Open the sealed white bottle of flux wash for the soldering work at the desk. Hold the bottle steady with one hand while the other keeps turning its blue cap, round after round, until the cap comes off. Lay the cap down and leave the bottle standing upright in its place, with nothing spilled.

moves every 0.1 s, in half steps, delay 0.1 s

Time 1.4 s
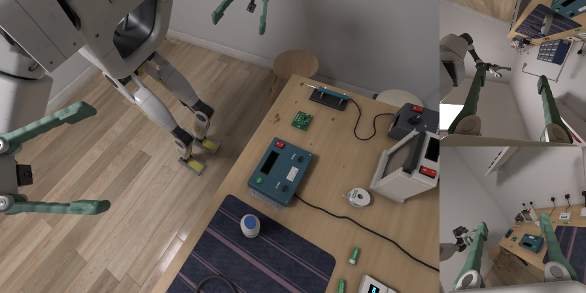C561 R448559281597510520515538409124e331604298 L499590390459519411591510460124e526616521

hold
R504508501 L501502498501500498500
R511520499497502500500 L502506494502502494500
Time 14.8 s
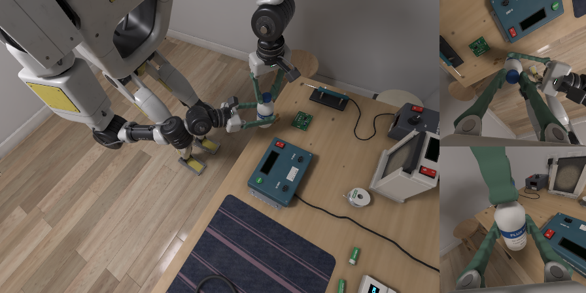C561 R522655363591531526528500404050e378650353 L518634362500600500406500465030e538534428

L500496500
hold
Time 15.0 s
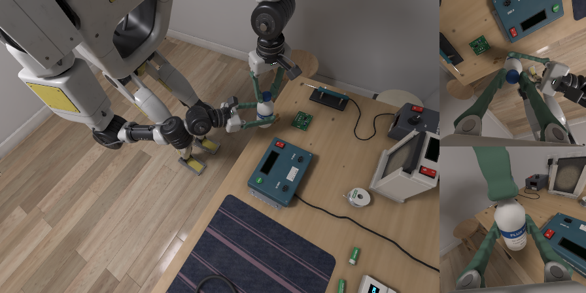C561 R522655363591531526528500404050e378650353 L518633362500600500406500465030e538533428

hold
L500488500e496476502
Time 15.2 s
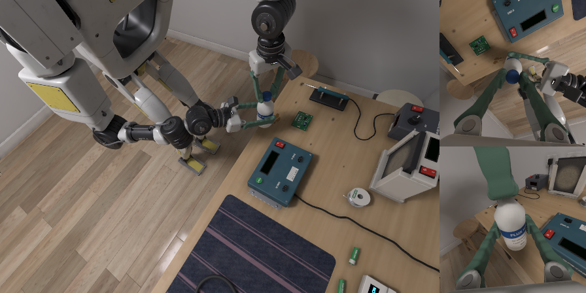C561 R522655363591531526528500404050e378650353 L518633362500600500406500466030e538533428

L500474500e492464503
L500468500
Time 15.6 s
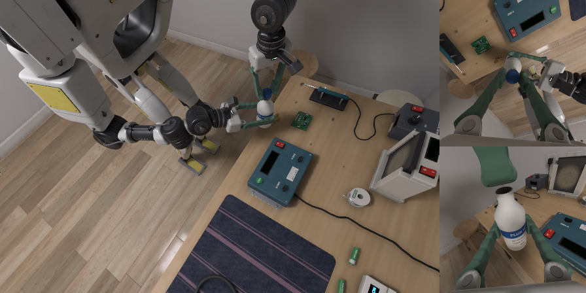C561 R522655363591531526528500404050e378650352 L518628362500600500406500466030e536527429

R495496475500504500500 L502496501
R491494455500508500500 L509506505
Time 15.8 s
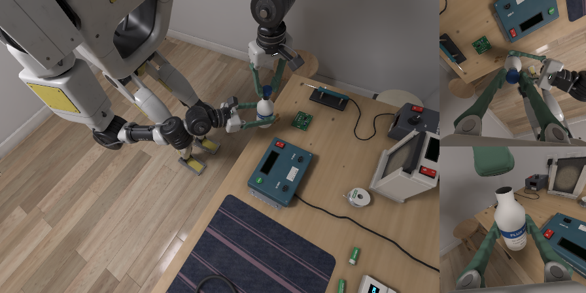C561 R522655361592531526527500404050e377650351 L518626362500600500406500466030e536527429

R487492438499510502500 L519514511
R483490422499512502500 L532528518
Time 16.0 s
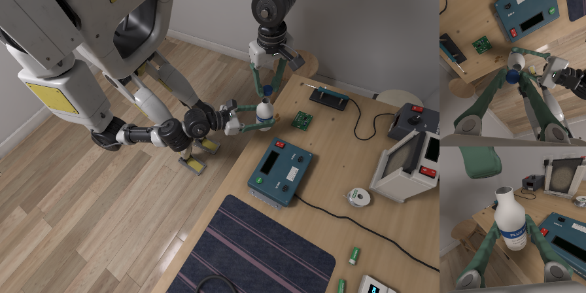C561 R521654356592531523524500403050e376649348 L519627363500600500406500466030e537528430

R481488406500516500500e480492474 L544540523
R479490399500518500500e480492477 L546556524
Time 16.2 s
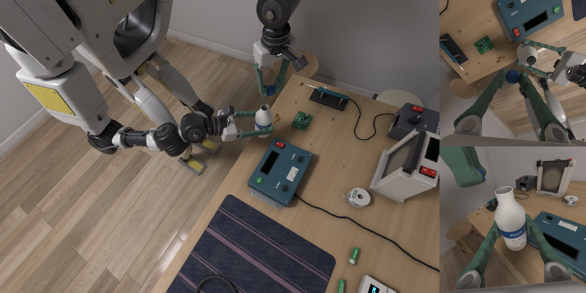C561 R519653346593532518519500402050e373649345 L523631365500600500406500466030e540531432

R477492395500518500500e480492474 L540568521
R477494392500520500500e481492473 L525580514
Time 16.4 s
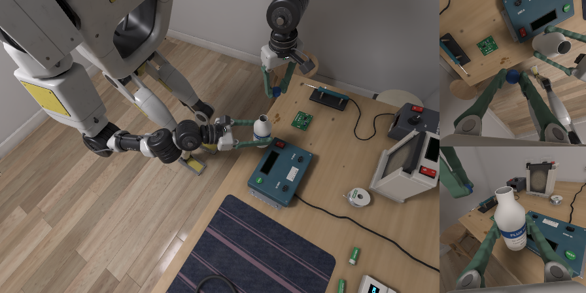C561 R516652335594532511512500401050e371648342 L528638368499600500406500466030e542535434

R477496392500520500500e484492476 L510586506
R476498394500518500500e486492477 L503588503
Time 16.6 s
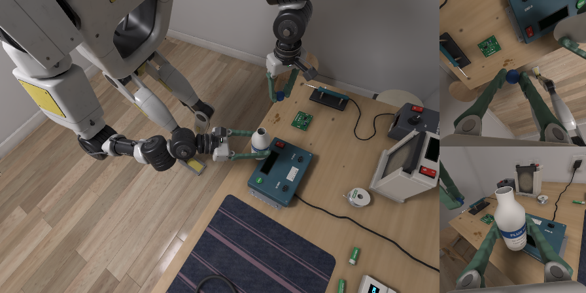C561 R514651323595532504505500400050e369647339 L531647369499600501406500466030e543541434

R477498395500518500500 L502588501
R479498394500520500500 L500588500
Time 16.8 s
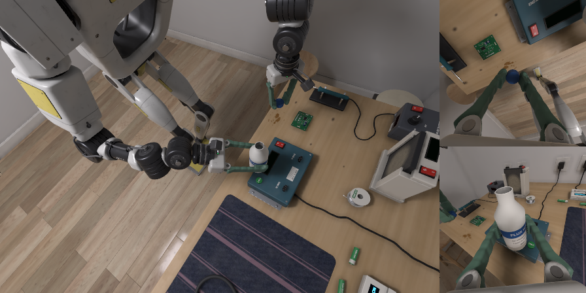C561 R511651311595532498498500400050e368646336 L531657369500600501406500466030e543548432

R477498392500520500500 L498588499e494554489
R476498394500520500500 L500582500e491548486
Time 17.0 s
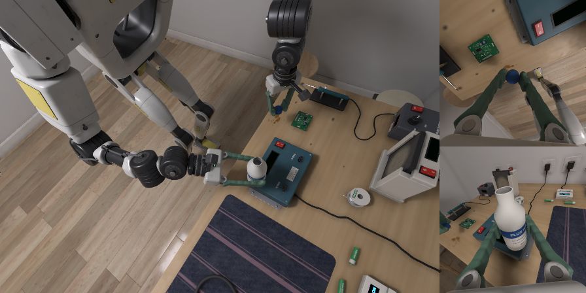C561 R509651299594532491491500400050e367644333 L531667369499600501406500466030e542554431

R476502394500520500500 L500572500
R478516398498518499500e502496489 L500554500
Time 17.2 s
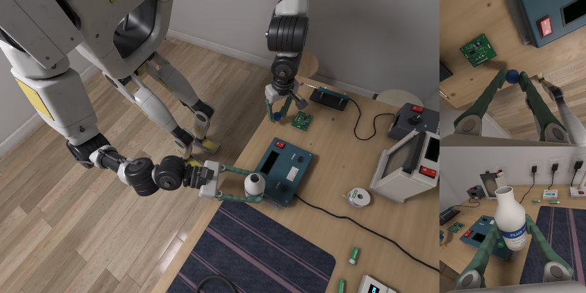C561 R506651287594532484483501401050e366643330 L531676369500600501406500466030e541560429

R480534408498516499500e507500498 L500538500
R486556434500514500500 L500526500
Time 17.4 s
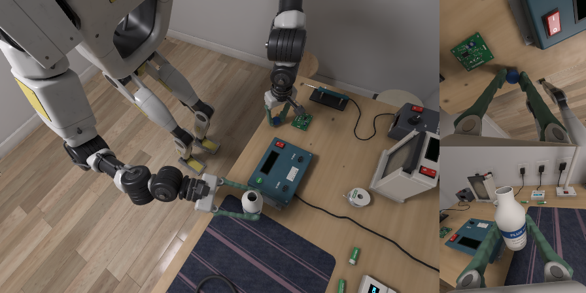C561 R504654276593531478477500403050e367643330 L531681369500600500406500466030e540563429

R490568462500510500500 L500518500
R496564486
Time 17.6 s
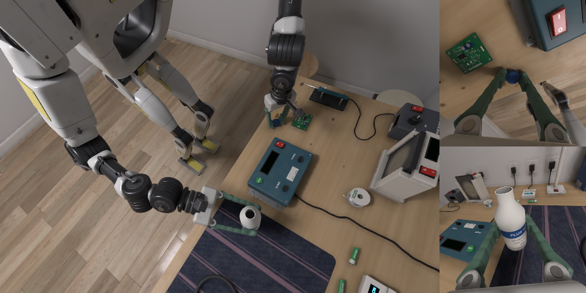C561 R503661270592531474473501404050e368644331 L531684369500600500406500466030e540564429

R498552496499502502500 L499508502
R500536500
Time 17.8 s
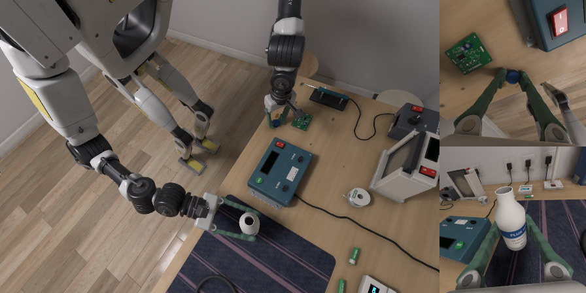C561 R502667268591531473472500404050e368644332 L531684369500600500406500466030e540564429

R502524501
Re497498495
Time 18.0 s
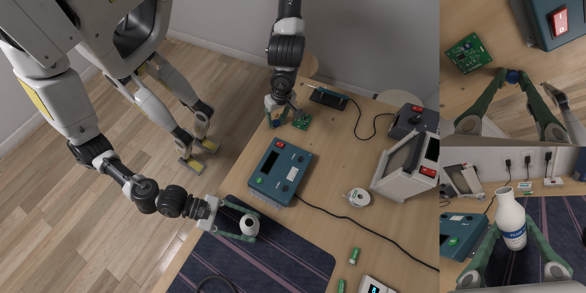C561 R502671268591531473471500404050e368644332 L531684369500600500406500466030e540564429

R502508501
hold
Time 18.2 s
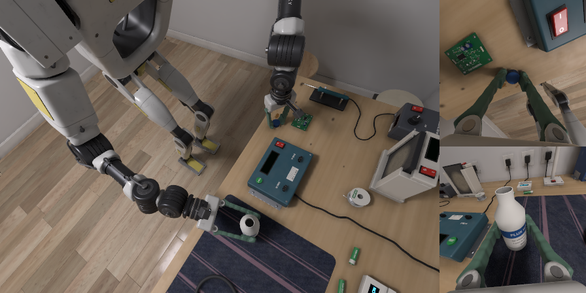C561 R502671268591530473471500404050e368644331 L531684369500600500406500466030e540564429

hold
R501500498500500500500 L501502498
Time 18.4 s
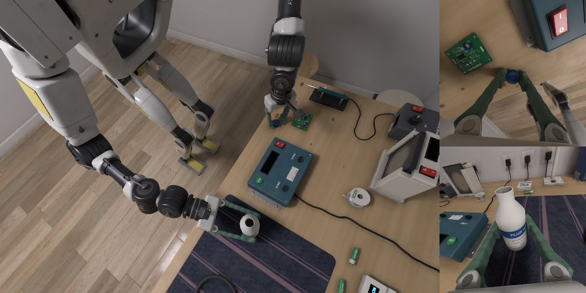C561 R502671268591530473471500404050e368644331 L531684369500600500406500466030e540564429

hold
hold
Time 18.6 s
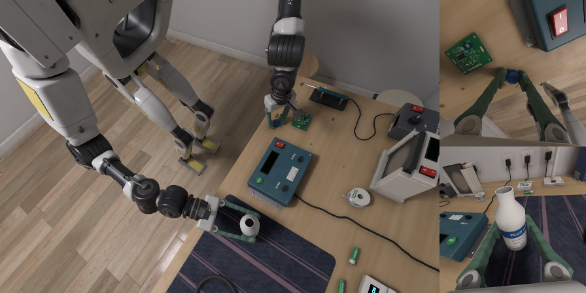C561 R502671268591530473471500404050e368644331 L531684369500600500406500466030e540564429

hold
L500500500
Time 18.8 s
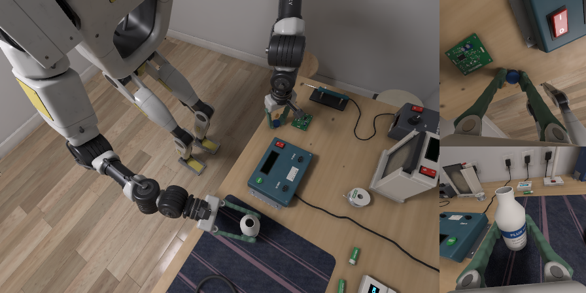C561 R502671268591530473471500404050e368644331 L531684369500600500406500466030e540564428

hold
hold
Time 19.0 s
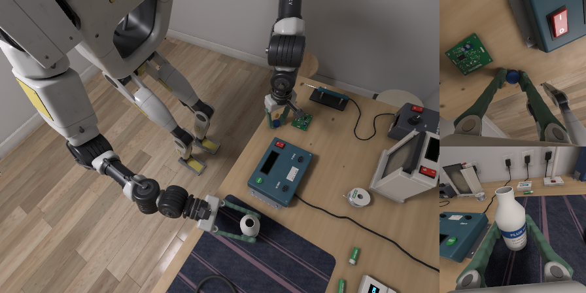C561 R502671268591530473471500404050e368644331 L531684369500600500406500466030e540564429

hold
hold
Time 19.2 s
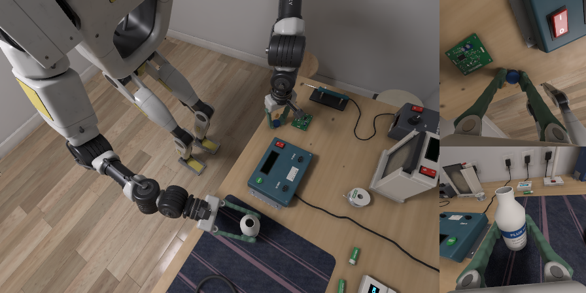C561 R502671268591530473471500404050e368644331 L531684369500600500406500466030e540564428

R500500500500500500532 L500500500500500500522
hold
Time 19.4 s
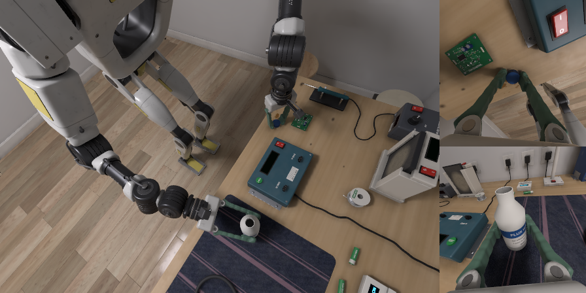C561 R502671268591530473471500404050e368644331 L531684369500600500406500466030e540564428

hold
hold
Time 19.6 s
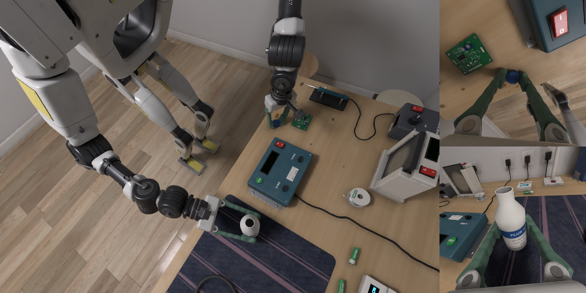C561 R502671268591530473471500404060e368644331 L531684369500600500406500466037e540564428

hold
hold
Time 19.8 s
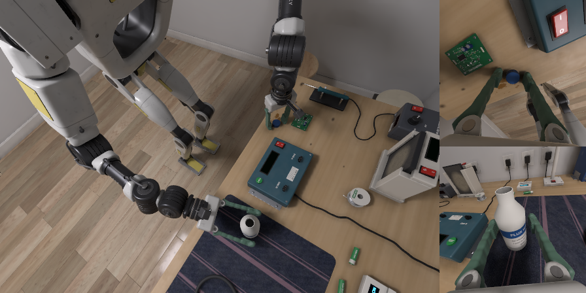C561 R502670268591530473471500404082e368644331 L531684369500600500406500466052e540564428

R493500502500500500507 L499496502
R481500507502500501500 L499490502
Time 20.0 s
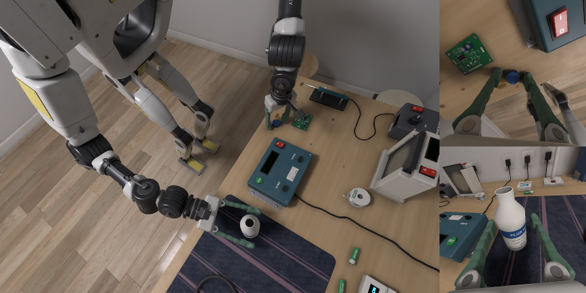C561 R502670268591530473471500404085e367644331 L531684369500600500406500466052e540564429

R461494514502500501507 L497474503498500499500
R443482519 L497454503497500497500
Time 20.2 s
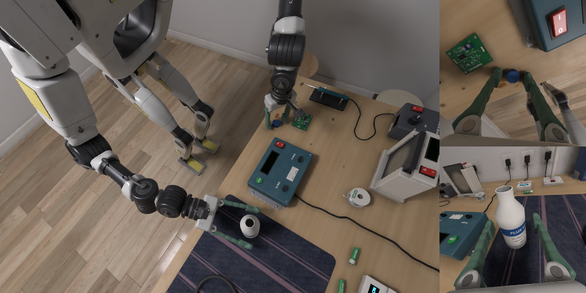C561 R499670269591531473471500404092e363643332 L531682369500600500406500466052e541562430

R428466522e429488520 L497440503491500495500
R419454525e419482522 L495434506482500490500
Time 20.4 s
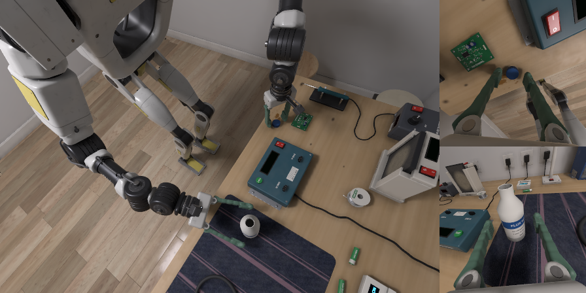C561 R492668272591531473471500404096e355642335 L531676369502600498406501466052e543558433

R424448524e420478518 L495432512475500486500
R435446520e431476512 L491432516472500483500
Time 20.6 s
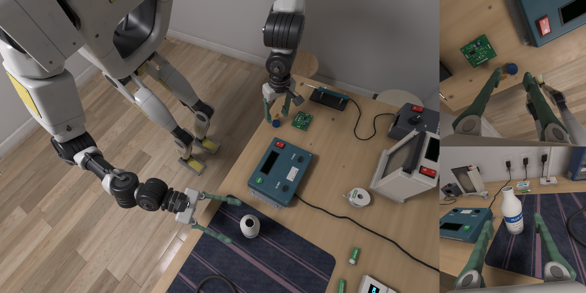C561 R483662274591531473471500404096e346640337 L530669370506599490406503466052e547553439

R450454515 L489440519475500486500
R467468511 L487450518478500489500e517470544
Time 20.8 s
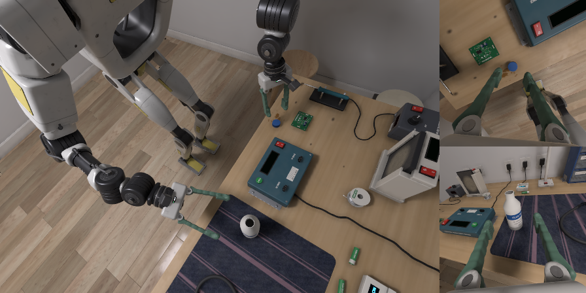C561 R476656276591531473471500404096e340637337 L529661372513597479406505465052e550549446

R482482505 L491462513484500491500e512476532
R493494502 L494474510490500494500e505486518
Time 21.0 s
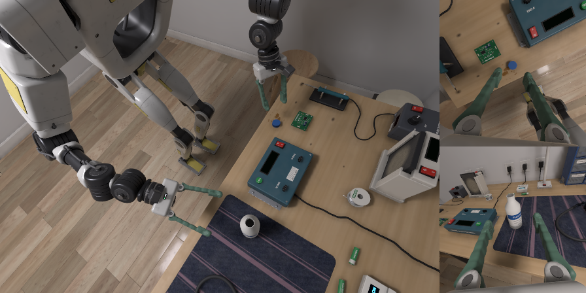C561 R473653277591531473471500404096e337636338 L528656374517594471407506465052e552546449

L498486506495500496500e502492507
R501500498 L500496503498500499500e502496504
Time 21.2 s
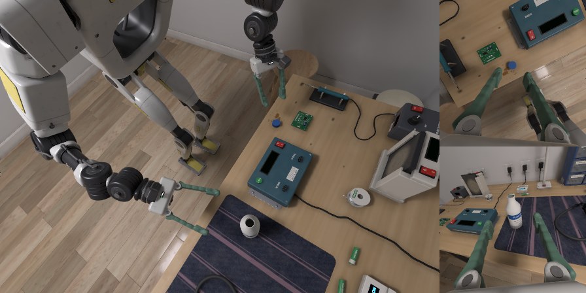C561 R473653278591531473471500404096e337636338 L527653375519593468407507465052e552545450

hold
hold
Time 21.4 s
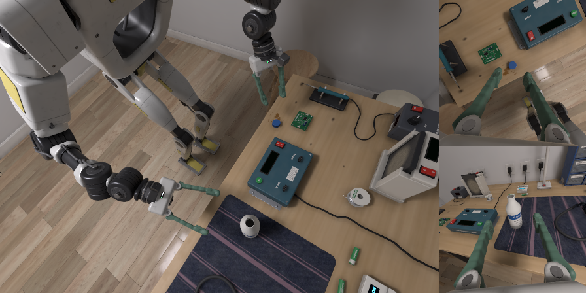C561 R473653277591531473471500404096e337636338 L527653375519593468407507464052e552545451

hold
hold
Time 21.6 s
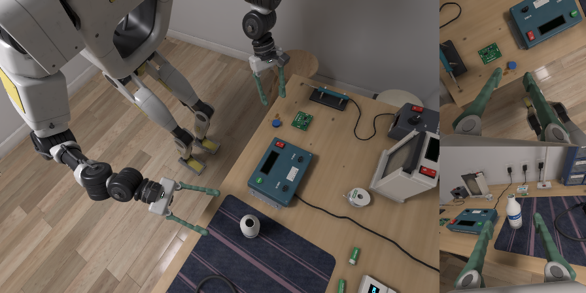C561 R473653277591531473471500404096e337636338 L527653375519593468407507464052e552545451

hold
hold
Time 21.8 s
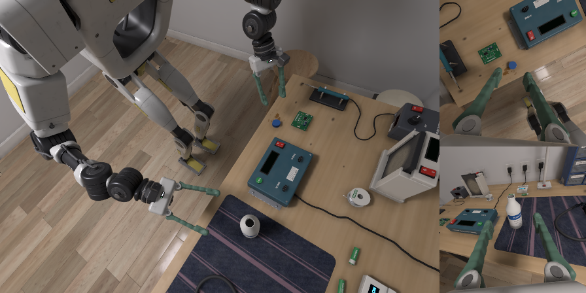C561 R473653277591531473471500404096e337636338 L527653375519593468407507464052e552545451

hold
hold
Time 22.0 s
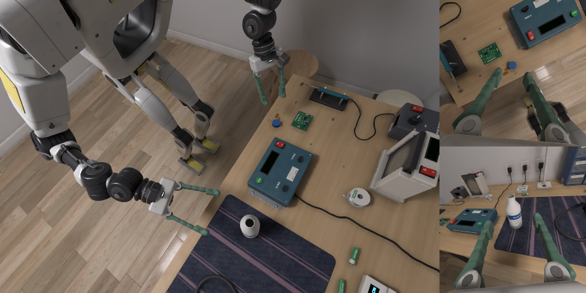C561 R473653277591531473471500404096e337636338 L527653375519593468407507464052e552545451

hold
hold
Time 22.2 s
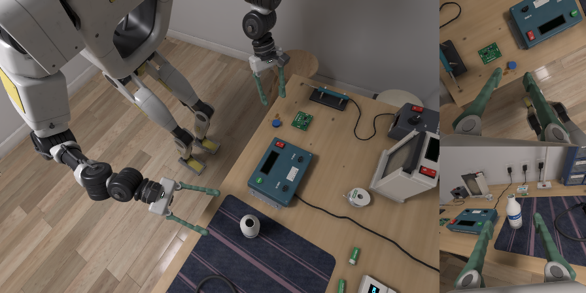C561 R473653277591531473471500404096e337636338 L527653375519593468407507464052e552545451

done
